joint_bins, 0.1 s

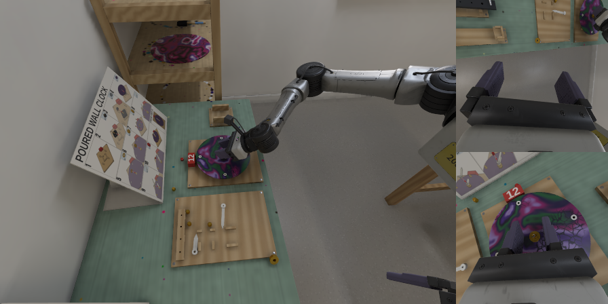R joints 65 49 -79 98 18 -72 -96, 652 -336 59, 74 -34 -58, -41 -91 0, 36. L joints 70 52 -46 128 81 -88 -129, 466 191 274, 43 -39 -81, -35 -90 25, 94. Torso joints 341. Base. Camera 719 145 659, -11 -61 -79, -98 18 1

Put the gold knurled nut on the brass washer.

131 129 129 130 131 125 125 98 128 128 128 128 128 128 128 255 128 128 128 128
